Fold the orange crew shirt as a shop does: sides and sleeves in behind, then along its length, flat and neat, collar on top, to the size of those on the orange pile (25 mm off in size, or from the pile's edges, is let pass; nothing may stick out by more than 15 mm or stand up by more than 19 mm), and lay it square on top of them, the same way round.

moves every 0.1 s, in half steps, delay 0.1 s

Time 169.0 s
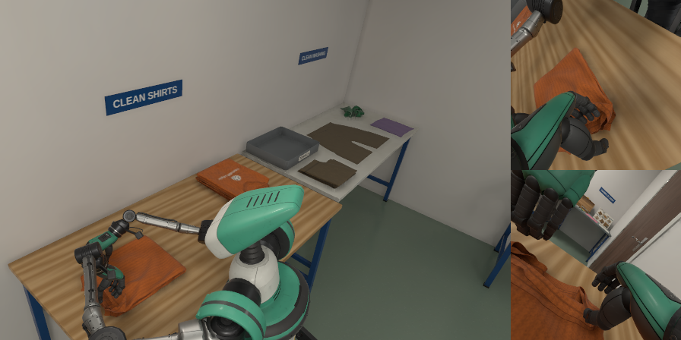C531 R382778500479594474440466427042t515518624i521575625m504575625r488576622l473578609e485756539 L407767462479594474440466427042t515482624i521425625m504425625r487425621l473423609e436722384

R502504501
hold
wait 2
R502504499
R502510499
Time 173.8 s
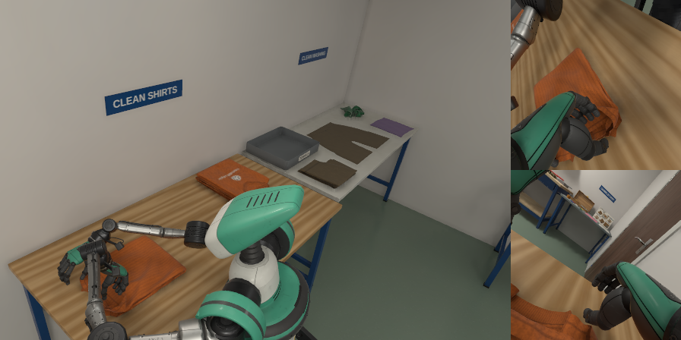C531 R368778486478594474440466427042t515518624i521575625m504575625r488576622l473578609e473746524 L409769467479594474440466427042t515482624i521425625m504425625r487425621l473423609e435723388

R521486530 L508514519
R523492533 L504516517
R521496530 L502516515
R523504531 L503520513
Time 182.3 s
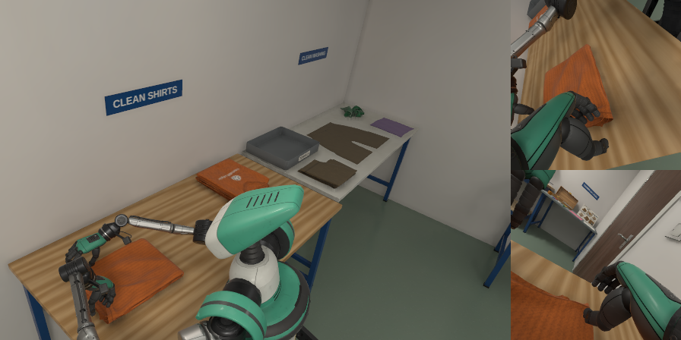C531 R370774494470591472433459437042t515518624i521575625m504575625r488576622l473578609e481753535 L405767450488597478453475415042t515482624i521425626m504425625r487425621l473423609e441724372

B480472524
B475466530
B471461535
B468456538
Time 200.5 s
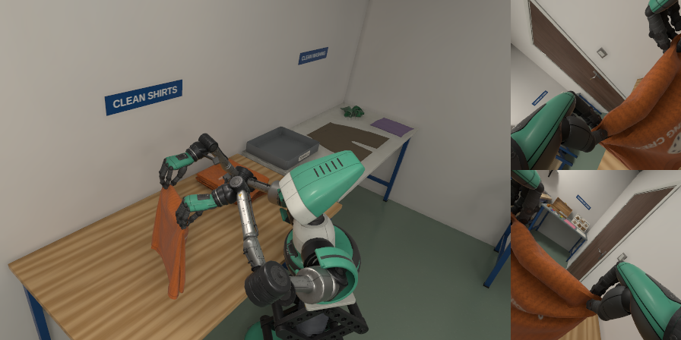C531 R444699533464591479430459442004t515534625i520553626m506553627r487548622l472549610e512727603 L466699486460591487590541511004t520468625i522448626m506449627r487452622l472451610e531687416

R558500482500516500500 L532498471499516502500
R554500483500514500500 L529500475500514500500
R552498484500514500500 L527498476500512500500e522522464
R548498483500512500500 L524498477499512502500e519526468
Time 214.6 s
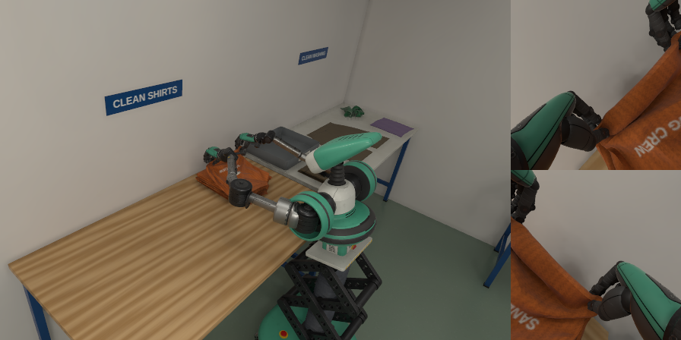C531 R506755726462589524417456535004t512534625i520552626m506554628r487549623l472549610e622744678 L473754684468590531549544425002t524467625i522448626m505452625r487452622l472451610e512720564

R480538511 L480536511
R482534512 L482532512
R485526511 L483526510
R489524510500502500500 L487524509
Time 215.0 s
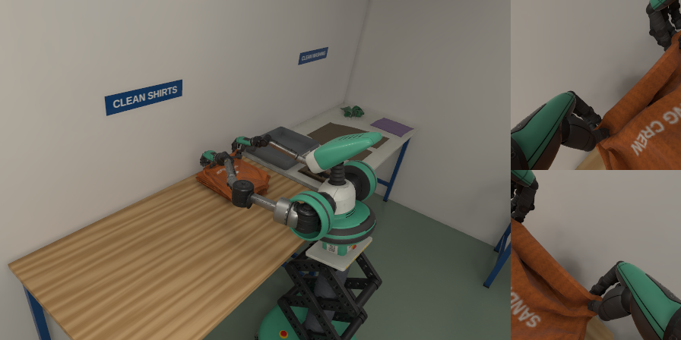C531 R502762729462589524418456535004t512534625i520552626m506554628r487549623l472549610e617743676 L469761687468590531549544425002t524467625i522448626m505452625r487452622l472451610e514724569

R490520508 L488520505
R492518506 L490518506
R493510502 L493512502502498501500
hold
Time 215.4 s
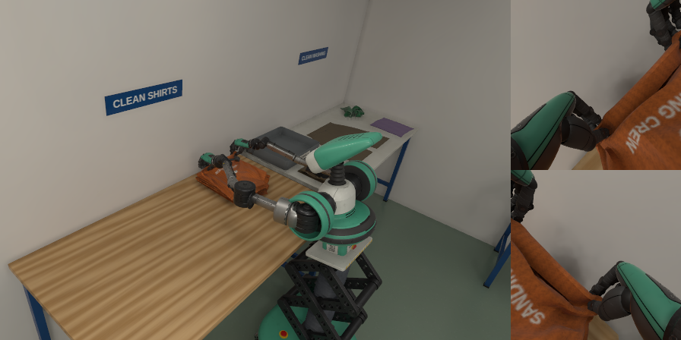C531 R500766730462589524418456536004t512534625i520552626m506554628r487549623l472549610e614743674 L467766689468590531549544425002t524467625i522448626m505452625r487452622l472451610e517726572

hold
L500498500499500502500
L500498500
R500502500 L498500499
R499506502501500502500 L498504499
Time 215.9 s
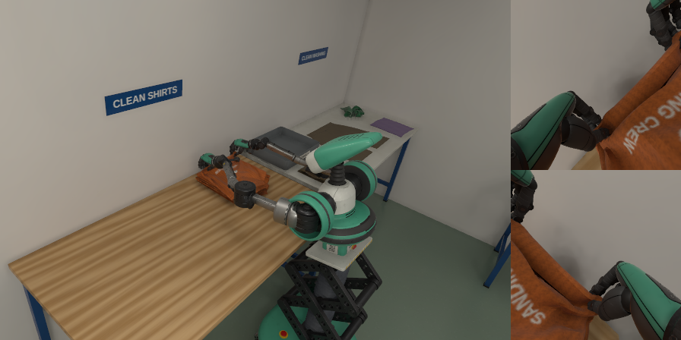C531 R500766730462589525418456536004t512534625i520552626m506554628r487549623l472549610e613743674 L467766689468589532550544425002t524467625i522448626m505452625r487452622l472451610e517727572

R499510502 L498512499501500502500
R499516502503500503500 L499518502503500503500
R498518499 L498520501503500503500
R498518499501500502500 L498518501501500502500
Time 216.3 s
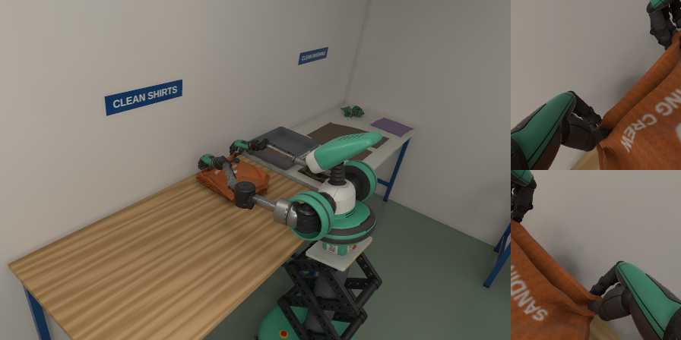C531 R500768731461589526418454535004t512534625i520552626m506554628r487549623l472549610e613744673 L467768689467588533549546426002t524467625i522448626m505452625r487452622l472451610e517728572

R498514501501500502500 L498514499501500502500
hold
hold
hold
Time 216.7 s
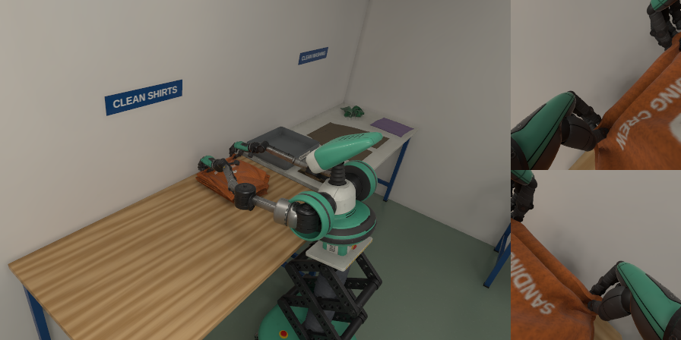C531 R499771731460587527419452534004t512534625i520552626m506554628r487549623l472549610e613746673 L467770689466587534548548427002t524467625i522447626m505452625r487452622l472451610e517730572

hold
Lt496467486
R499500502t506531487i500485494m499489494r500500499l500503500 L496504501t495472488i497518492m499506496r500498500l500498500
R498498501t504513495i501499498m498501497r500511501l498512501 L496500501t493488496i499503498m499493500r500493500l498489501
R497496503t503495499i500513500m498511499r500521501l499518501 L495496503t491506500i499488500m499479502r500482501l499482501
R495494503t502488499i499514499m499513498r500515499l500518500 L495494503t491512500i499484499m500485500r500482500l500481500
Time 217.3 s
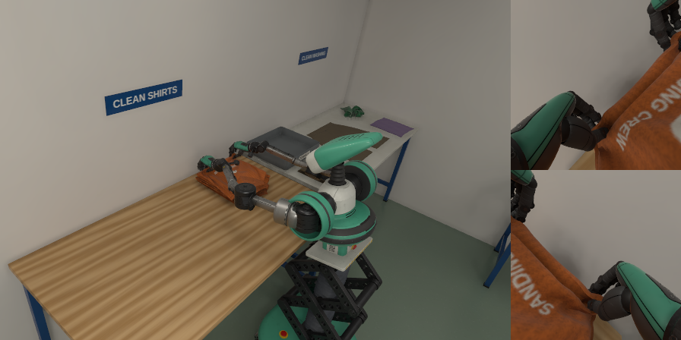C531 R499770731460588527419452535006t514535624i523555627m504557627r487556623l471556610e613745673 L466769689466588534548547426006t523465624i523443627m504446626r487448622l471444610e517729573

R495490503t501485500i498517499m500513498r501507499l501510499 L495492503t492514500i498487498m500487499r501488500l501489499
R496490501t500487500i499511499r501505499l502506499 L495490503t496511500i498490498m500493499r500491499l502494499
R497492503t500491500i499504500m500503500l501504499 L495490503t497508499i499497499m500496499r500495500l501496499
R497494503i500499500 L495492503m500499500
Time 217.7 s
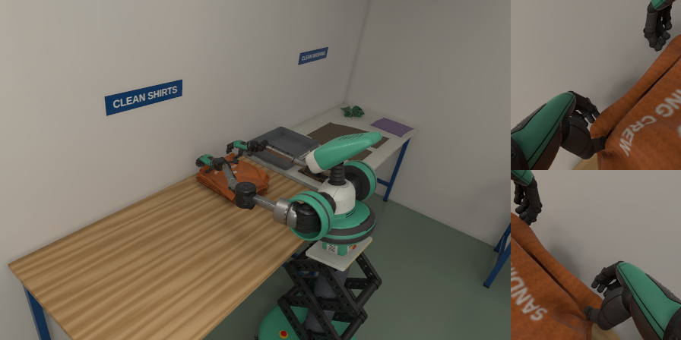C531 R498769731460588526419452535036t515521624i521573625m504571625r488569622l472571610e612744673 L465768690466588534549547426035t514479624i520428625m504429625r487430622l472429610e518729574

R495494505499500502500 L495494505502500501500i501502500
R493494504498502506500t500499501l500501500 L495496505506500500500t500501500
R494496507500502508500t500501501 L493496504508500500500t501497501
R495496505500502508500t500504501 L491498504508500500500t502495501i500500501
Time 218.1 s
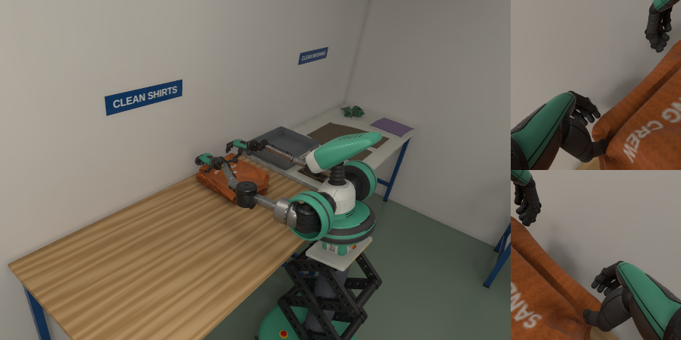C531 R497768732458587526420451535039t515517624i521571625m504571625r488571622l473573609e610743672 L464767691466587536549549428038t513482624i521429625m504429625r487429622l472426609e519729575

R495496505500502508500t500505500 L493496504508500500500
R494496507500502508500 L493498504510500501500
R494500507500502508500 L493498504510500501500
R494498507499502510500 L493500504510500501500
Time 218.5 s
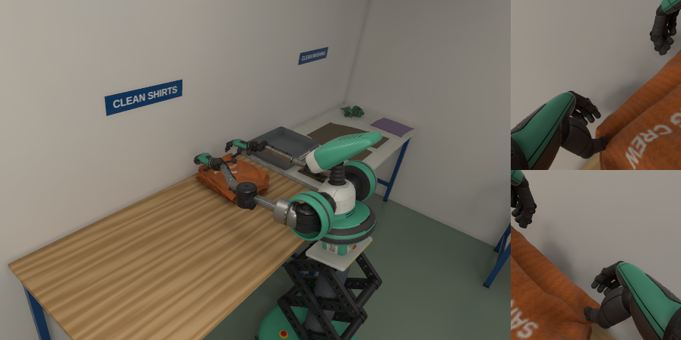C531 R495767734453584527424447536034t515522625i521571625m504571625r488571622l473573609e610743671 L462767692466584541548554431034t515478624i521429626m504429625r487429622l472426609e519730575

R495500505499502510500 L493500504510500501500
R495500505499502510500 L493500504510500501500
L495500503508500502500
R498500501501500502500 L499500502
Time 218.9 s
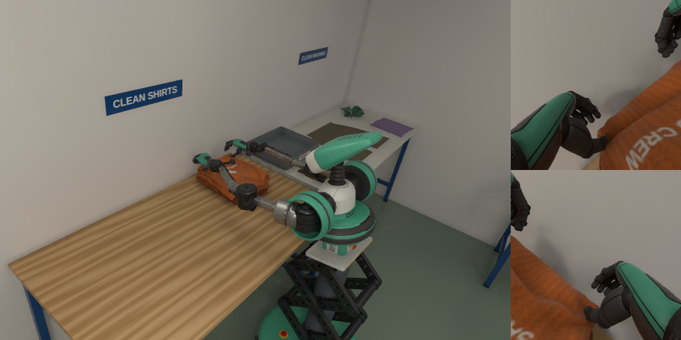C531 R494767735448581527428442538034t515522625i521571625m504571625r488571622l473573609e609744671 L461766693466581547548558435034t515478625i521429626m504429625r487429622l472426609e520732575

hold
hold
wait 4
L502498501t501499500
hold
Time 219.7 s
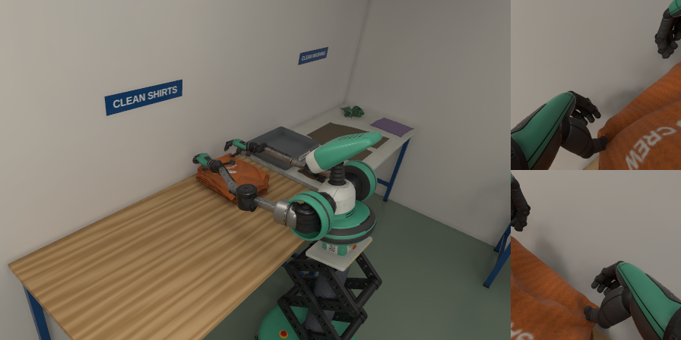C531 R494767735448581527428441537034t515522625i521571625m504571625r488571622l473573609e609744670 L461767693465581547548559435034t515478625i521429626m504429625r487429622l472426609e520733576

hold
hold
R502480499 L501480498499500498500e494480498
R504460499499500498500 L501460498e489470493
R506448500 L501450496498500499500e486466490
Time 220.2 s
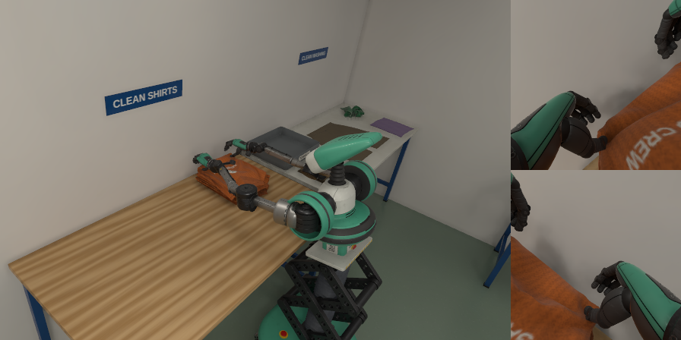C531 R494767735448581527428441537034t515522625i521571625m504571625r488571622l473573609e609744671 L461766693465581547548558435033t515477625i521429626m504429625r487429622l472426609e520732575

R509454498497500495500 L503458490497500497500e487474488
R514460495498498493500 L504458485495500497500t500501500
R521458491496498493500 L512458478493500494500
R532458481494496490500 L519462468489502493500
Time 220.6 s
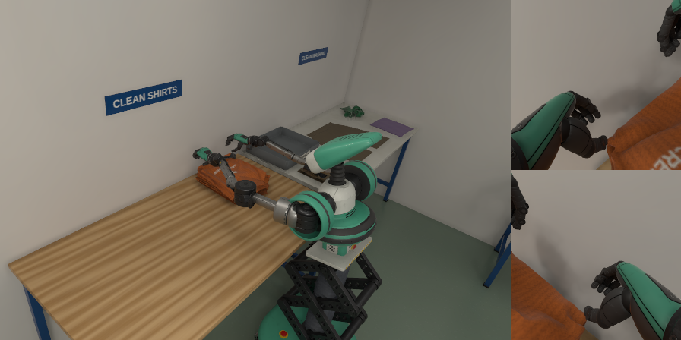C531 R496757735450583526426444538034t515522625i521571625m504571625r488571622l473573609e611741673 L461756692467583545549556434033t515477625i521429626m504429625r487429622l472426609e517725573

R543456478495496488500 L525462459488504491500
R551458472493494486500 L531462450486504490500
R558462469491494485500 L537464446487504488500
R560466468492494483500e547492525 L541468445485504488500e477466446
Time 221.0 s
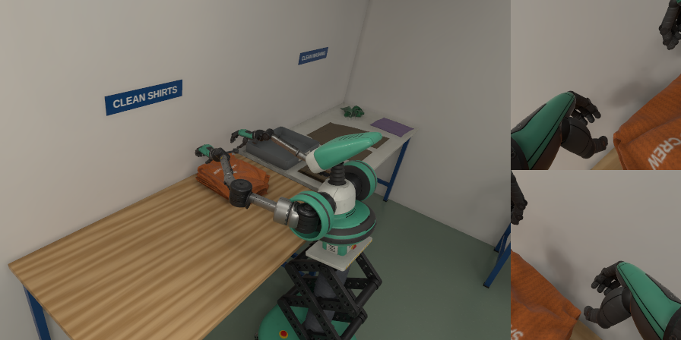C531 R504749731456587522421451538034t515522625i521571625m504571625r488571622l473573609e618741677 L466749684472587539551549429034t515478625i521429626m504429625r487429622l472426609e511720563

R560470466492494483500e546488522 L541470445485504488500e482466452
R560474466490494483500 L543472447484504490500
R563474465490494483500 L543474445484504490500
R563478465492494483500 L544478443484504490500
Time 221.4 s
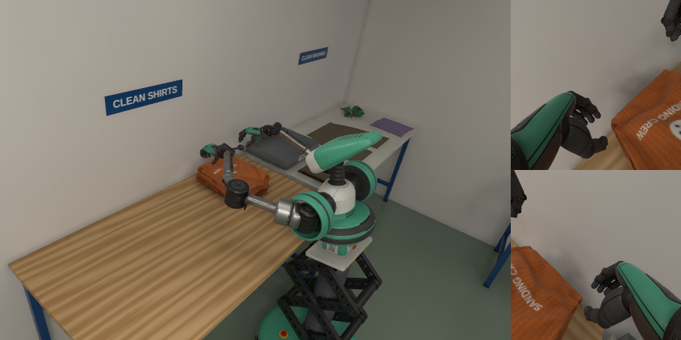C531 R516743724466593516415462538034t515522625i521571625m504571625r488571622l473573609e627739682 L474743672479593531552538423034t515478625i521429626m504429625r487429622l472426609e507714553

R563478463492494483500 L544478443485504488500
R563480463492494481500 L546478444485502488500
R563480465492496481500 L547480446484502490500e496478466
R560482466492496483500 L547482448484504490500e498476467
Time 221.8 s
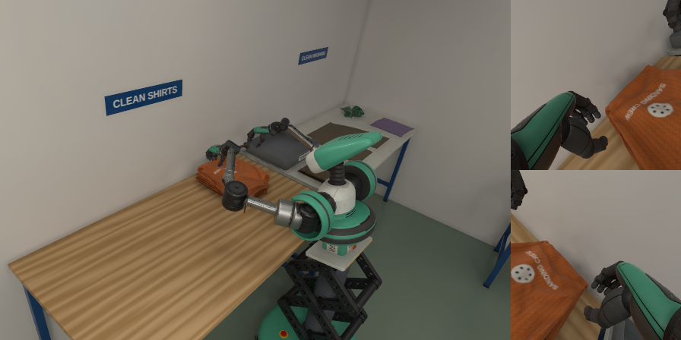C531 R529739717476597510411474536034t515522625i521571625m504571625r488571622l473573609e635738684 L483739661486597522553526419034t515478625i521429626m504429625r487429622l472426609e506711544

R559486466491496485500 L544486449486504490500
R556488467493496486500 L542488451488502491500
R554492468493496486500 L541490455487502493500
R549492469495496486500 L538492458487502493500
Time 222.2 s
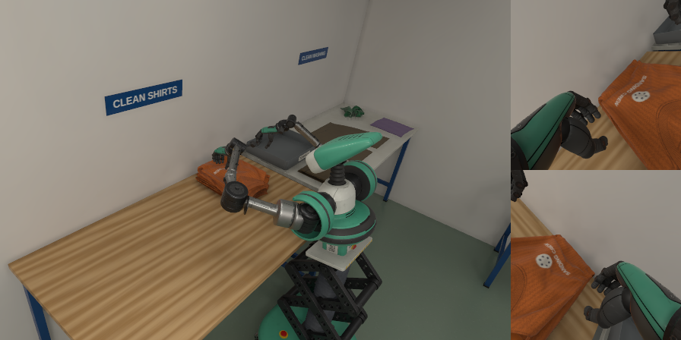C531 R542736710486599506408485535034t515522625i521571625m504571625r488571622l473573609e642736686 L493736650492599513552515416034t515478625i521429626m504429625r487429622l472426609e505707537

R547494471495496488500 L537492462489502493500
R542494474495498488500 L534494463489502493500
R541496478495498488500 L532496465491502494500
R537496477496498491500e524490502 L529498468491502494500
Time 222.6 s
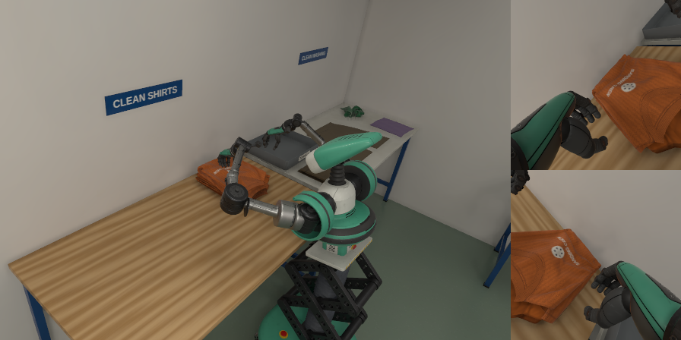C531 R552735704494600502406494534034t515522625i521571625m504571625r488571622l473573609e647735686 L500735641496600505552506415034t515478625i521429626m504429625r487429622l472426609e505706533

R535498478496498491500 L528498472491502494500
R522498485 L519498482
hold
hold
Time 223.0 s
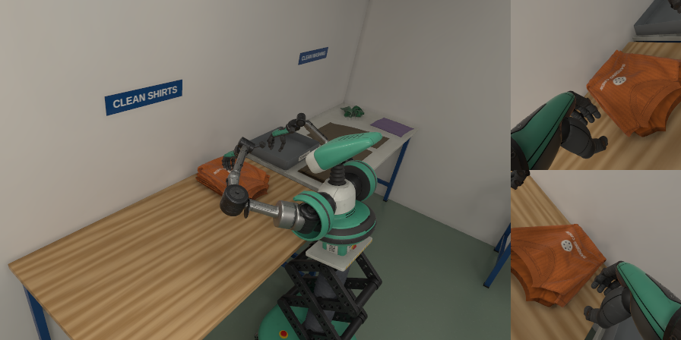C531 R559735700500600500406500533034t515522625i521571625m504571625r488571622l473573609e651734687 L505735636500600500551500414034t515478625i521429626m504429625r487429622l472426609e505706530

L500500500
hold
R505504497501500504500 L503504497503500503500
R512512495504500509500 L509512490507498506500e500500475
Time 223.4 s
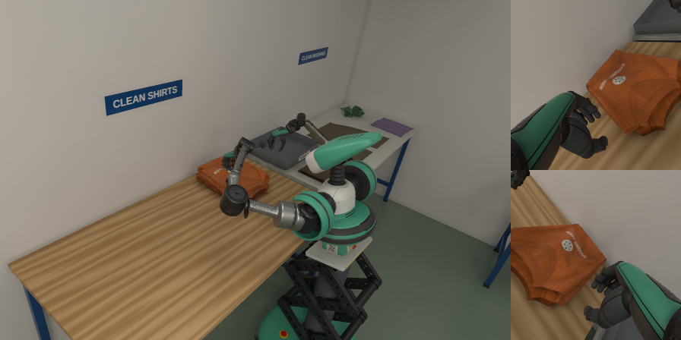C531 R559735700500600500406500533034t515522625i521571625m504571625r488571622l473573609e651734687 L505735635500600500551500414034t515478625i521429626m504429625r487429622l472426609e505706530

R519518490505500514500 L514520485511498507500
R521522489506502516500 L517520482514500508500
R522524487506502516500 L518526480516500508500
R522530487506502518500 L518530480518500511500
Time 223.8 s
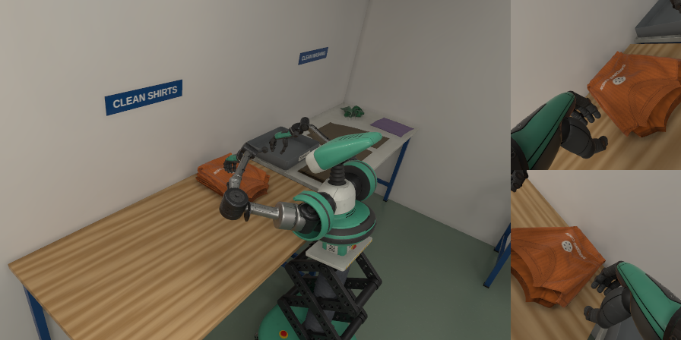C531 R561738699492600503406491533034t515522625i521571625m504571625r488571622l473573609e660736685 L507738633496600507551508414034t515478625i521429626m504429625r487429622l472426609e505707525

R522534487507502520500 L518534480518498511500
R524538488509502523500 L518536478520498511500
R524540488509502523500 L518542478520498511500
R521544489509502523500 L516546479521500514500
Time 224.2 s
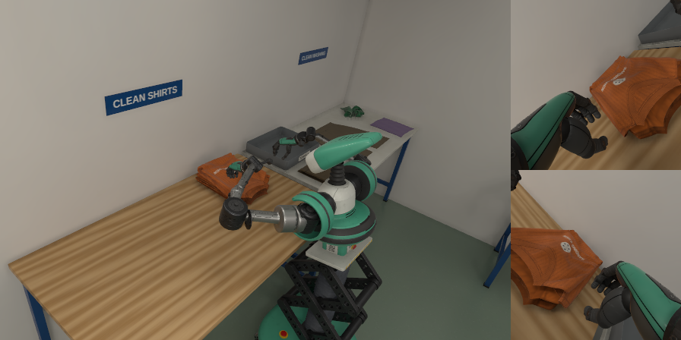C531 R565745696478597508409476534034t515522625i521571625m504571625r488571622l473573609e677735681 L511745630488597520551524417034t515478625i521429626m504429625r487429622l472426609e506712516

R517546492510502525500 L513550483521500514500
R512550493510500525500 L510554486521498514500
R508552494510500525500 L509554490521498514500
R507552496509500523500 L506554493521498514500
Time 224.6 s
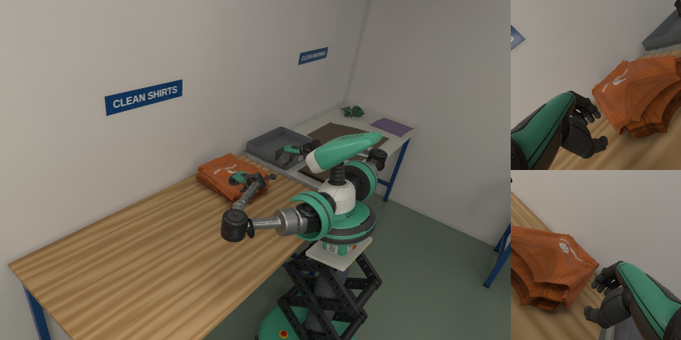C531 R569754695462591515415459532034t515522625i521571625m504571625r488571622l473573609e693719674 L513754627479591535548541422034t515478625i521429626m504429625r487429622l472426609e508719508

R507550496509500523500 L503552495519500513500
R507550498507500520500 L503550495519500513500e505528487
R505548497507502520500 L503546495517500513500
R504546499508502519500 L503544495516498510500
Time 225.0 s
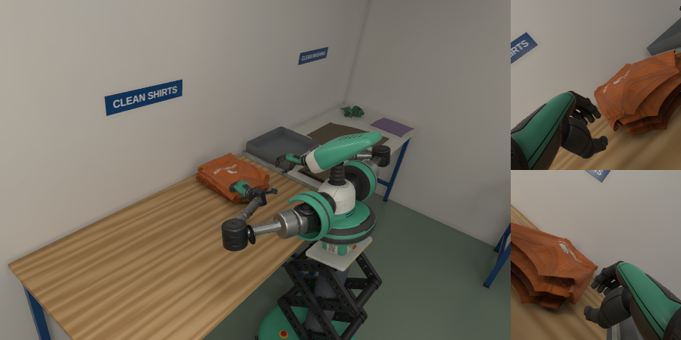C531 R570764694448583520422445529034t515522625i521571625m504571625r488571622l473573609e695715672 L514764626471583547544555429034t515478625i521429626m504429625r487429622l472426609e509726505

R502542499508502517500 L501544496514498510500
R502540501507500514500 L501540496512500509500
R500536500505500514500 L501538498512500509500
R502534501505500512500 L502536499511500507500
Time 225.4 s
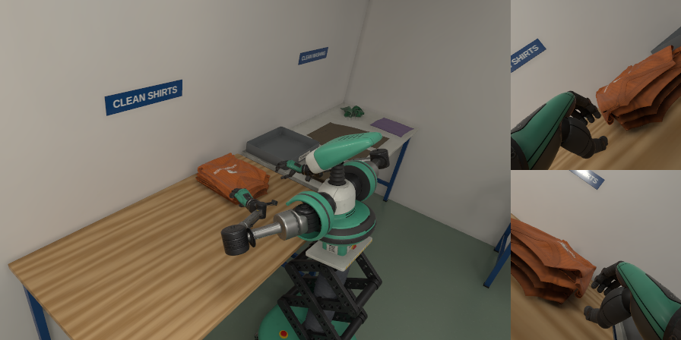C531 R570773694439576524429435527034t515522625i521571625m504571625r488571622l473573609e695720673 L514773626465576555540565436034t515478625i521429626m504429625r487429622l472426609e510732505

R502526499504500509500 L502528499509500504500
R501514498 L501514498
R500504500501500502500
hold
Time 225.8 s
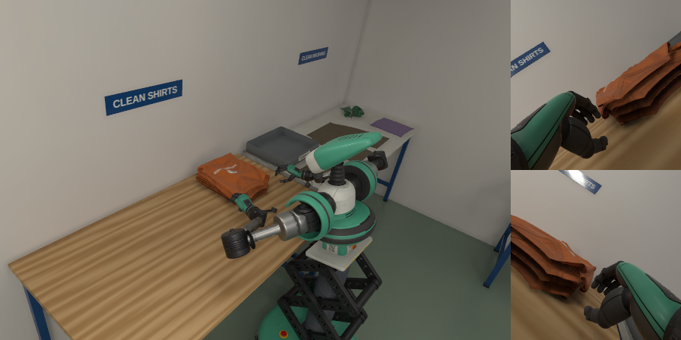C531 R570778693434571525434430526034t515522625i521571625m504571625r488571622l473573609e693723673 L514778626462571560538571440034t515478625i521429626m504429625r487429622l472426609e511736505

hold
hold
hold
L498500499
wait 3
R494490492t500497500i500503500m500503500r500503500l500503500 L501492504t500503500i500497500m500497500r500497500l500497500
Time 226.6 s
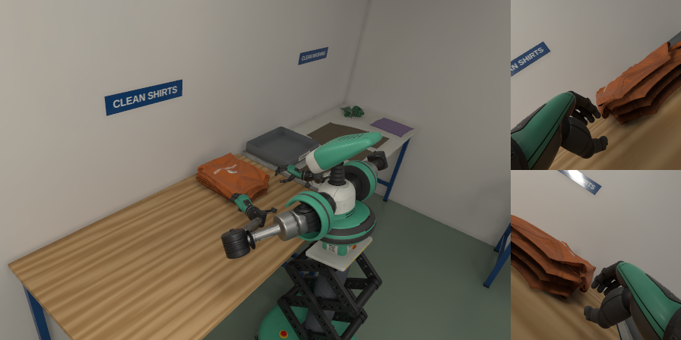C531 R570778693434571526434429525034t515522625i521571625m504571625r488571622l473573609e693724674 L514778626462571560538571440034t515478625i521429626m504429625r487429622l472426609e511736505

R488482484499500498500 L504484507498500499500
R481474477497498495500 L507478512
R478474474 L511476515496502499500
R475480469499498496500 L512478518497502497500
